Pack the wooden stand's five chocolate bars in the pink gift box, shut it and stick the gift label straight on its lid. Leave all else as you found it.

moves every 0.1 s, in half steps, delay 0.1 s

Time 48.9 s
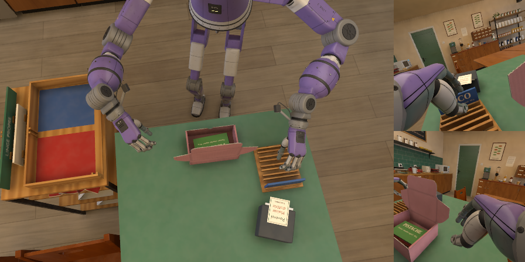C570 R451749330554584494529474408030t515524625i521569625m504569625r488570622e417736425 L569764308470585457487541590029t515475625i521432625m504432626r488431621e619725415

L526518438491498496500
L517516465
hold
hold
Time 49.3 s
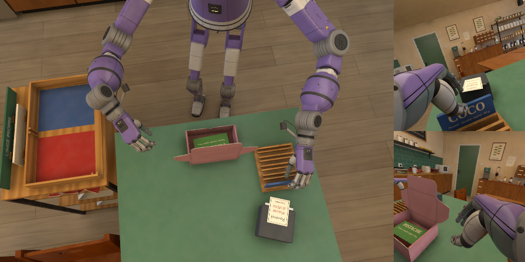C570 R451749330554584494529474408030t515524625i521569625m504569625r488570622e417736425 L574767295472583452488547588029t515475625i521432625m504432626r488431621e613728408

L497500501
hold
hold
L500514500t500494500i500505500m500505500r500504500
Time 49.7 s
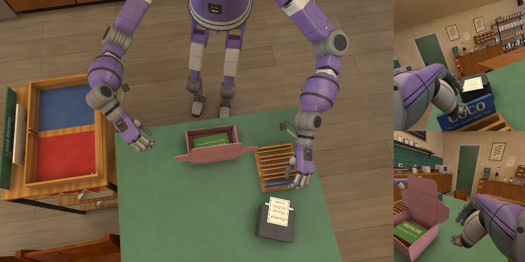C570 R451749330554584494529474408030t515524625i521569625m504569625r488570622e417736425 L574767295473583452487547588029t515475625i521432625m504432626r488431621e612728408

L500528500
L498536499t500499500i500501500m500501500r500505500
L500534500t500494498i500503499m500502499
L500520500t500500499i500501500m500501500r500501500
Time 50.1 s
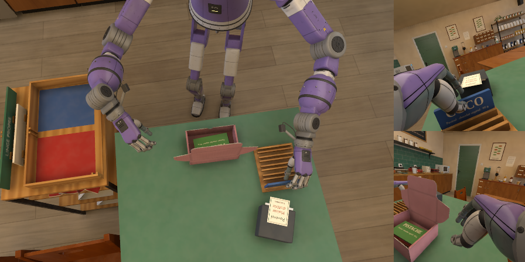C570 R451749330554584494529474408030t515524625i521569625m504569625r488570622e417736425 L574772295473583452488547588020t515470625i521436625m504436626r488435621e611731408

L500508500t500495499i500503499m500503499r500501500
Lt501491498i500505499m500503499
Lt501486496i500507498m500504498
Lt501490497m500503499
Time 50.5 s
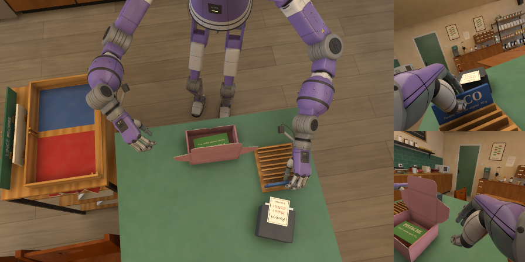C570 R451749330554584494529474408030t515524625i521569625m504569625r488570622e417736425 L574775295473583452487547587012t516466623i521439624m504438625r488437621e609732408

Lt500496499i500503499m500501500r500505500
Lt500492498i500506498m500501500
L500494500t500491497i499507498
L500468500t501490497i499508498m500502500r500503500e517474497
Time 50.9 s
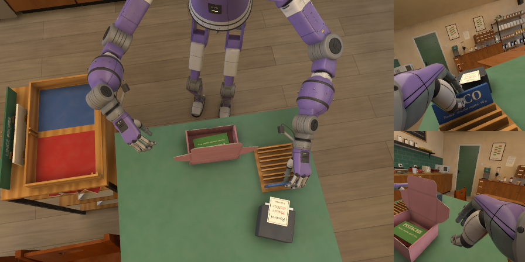C570 R451749330554584494529474408030t515524625i521569625m504569625r488570622e417736425 L574775295473583452487547588007t516462622i521440624m504441624r488441621e609732408

L499440504m500502500
L497432529502502501500t501490496i500508497m500503499
L492444560505502503500t501490496i500508497m500503499r500502499
L488466584508502503500r500503499
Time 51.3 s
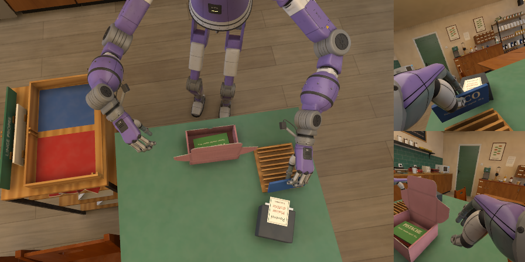C570 R450749330554584494529474408030t515524625i521569625m504569625r488570622e417736425 L574765297472583452488546588004t516461622i520442624m504442624r488443622e615726409

L485480599508502503500t501490497i500507498
L485488606509502501500r500501500
L484490608510502502500r500501500
L475490602510502502500
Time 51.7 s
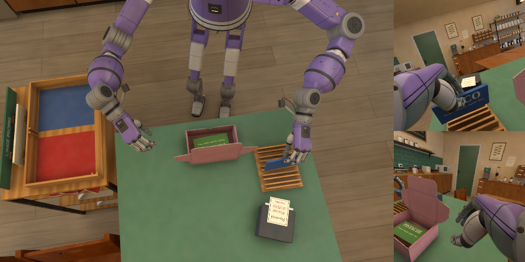C570 R451749330554584494529474408030t515524625i521569625m504569625r488570622e417736425 L571759319471586457488541590004t516461623i521442624m504443624r488444621e627715423

L464490594512502504500t500489496i499508497m501503499r500502499
L440490573517502504500
L417492547520502506500e485530480
L400492525523502506500
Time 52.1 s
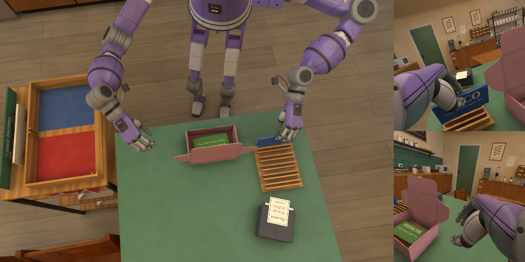C570 R451749330554584494529474408030t515524625i521569625m504569625r488570622e417736425 L561757337468588466487532594004t516461623i520442624m505443624r487445621e629712425

L396492513521504505500
L391494507518506503500
L391496503514506500500
L393498499513508499500e413560432
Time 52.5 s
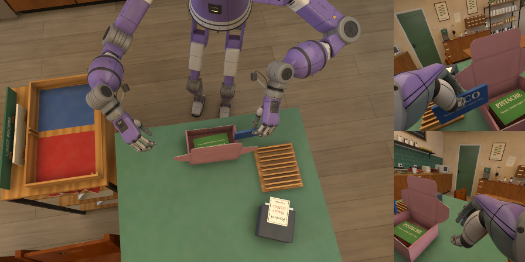C570 R451749330554584494529474408030t515524625i521569625m504569625r488570622e417736425 L542756340465591478489519597004t516461623i520442624m505443624r487445621e620725416

L392498498511508498500e410546433
L396500496509508497500e408534439
L400500497508508498500e411528446
L415498497506506499500e423518457
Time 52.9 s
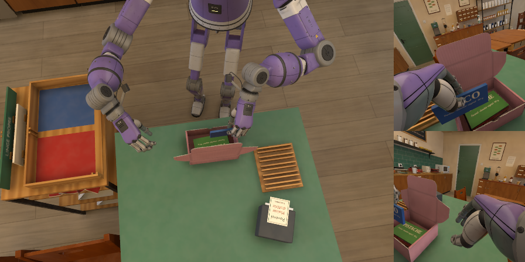C570 R451750330554584494529474408030t515524625i521569625m504569625r488570622e417736425 L519756340466593488494511599004t516461623i520442624m505443624r487445621e601736402

L437500500506504499500
L466498501
hold
hold
